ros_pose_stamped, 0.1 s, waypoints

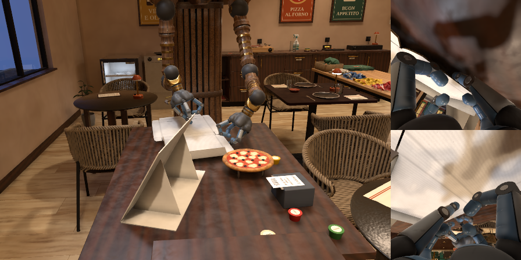R 543 -199 102, 27 29 -92, -1 95 30, 15, tips 0 0 179, 34 0 132, 0 34 132, -35 -1 132. L 719 -46 18, 0 -56 -83, 8 83 -56, 15, tips 0 0 178, 34 0 132, 0 -34 132, -34 0 132. Base. Camera 2134 -539 624, -92 21 -33, 23 97 -2
right_pose: {position: {x: 0.5430, y: -0.1991, z: 0.1016}, orientation: {x: 0.013, y: 0.979, z: 0.151, w: 0.135}}
right_gripper: {position: 0.0145}
right_thumb: {thumb_x: 0.0000, thumb_y: -0.0001, thumb_z: 0.1790}
right_index: {index_x: 0.0342, index_y: 0.0000, index_z: 0.1319}
right_middle: {middle_x: 0.0001, middle_y: 0.0340, middle_z: 0.1320}
right_ring: {ring_x: -0.0346, ring_y: -0.0005, ring_z: 0.1321}
left_pose: {position: {x: 0.7195, y: -0.0464, z: 0.0180}, orientation: {x: 0.040, y: 0.955, z: -0.292, w: 0.014}}
left_gripper: {position: 0.0150}
left_thumb: {thumb_x: 0.0000, thumb_y: 0.0002, thumb_z: 0.1782}
left_index: {index_x: 0.0339, index_y: -0.0002, index_z: 0.1320}
left_middle: {middle_x: -0.0004, middle_y: -0.0344, middle_z: 0.1321}
left_ring: {ring_x: -0.0339, ring_y: 0.0001, ring_z: 0.1320}
base: {forward: 0.0000, left: 0.0000, turn_left: 0.000}

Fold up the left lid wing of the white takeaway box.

right_pose: {position: {x: 0.5695, y: -0.2017, z: 0.0981}, orientation: {x: 0.012, y: 0.977, z: 0.150, w: 0.148}}
right_gripper: {position: 0.0153}
right_thumb: {thumb_x: 0.0000, thumb_y: -0.0007, thumb_z: 0.1788}
right_index: {index_x: 0.0343, index_y: 0.0000, index_z: 0.1318}
right_middle: {middle_x: 0.0002, middle_y: 0.0340, middle_z: 0.1321}
right_ring: {ring_x: -0.0343, ring_y: 0.0002, ring_z: 0.1327}
left_pose: {position: {x: 0.7202, y: -0.0460, z: 0.0183}, orientation: {x: 0.046, y: 0.955, z: -0.292, w: 0.015}}
left_gripper: {position: 0.0138}
left_thumb: {thumb_x: 0.0000, thumb_y: -0.0005, thumb_z: 0.1778}
left_index: {index_x: 0.0339, index_y: -0.0002, index_z: 0.1319}
left_middle: {middle_x: 0.0003, middle_y: -0.0340, middle_z: 0.1317}
left_ring: {ring_x: -0.0344, ring_y: 0.0001, ring_z: 0.1318}
base: {forward: 0.0000, left: -0.0001, turn_left: -0.001}
